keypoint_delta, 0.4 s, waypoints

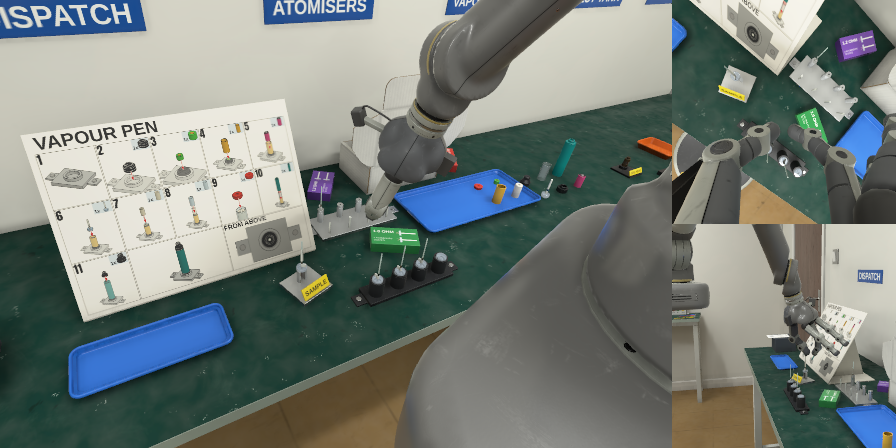R 96 395 572, -24 94 24, 42 -12 90, 9, tips 0 -18 176, 30 124 157, 0 15 178, -30 124 157. Camera 1354, 3 61 79, 100 -6 0

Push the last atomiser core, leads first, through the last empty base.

R428497594507505462483504477t500501500i500500500m500500500r500500500
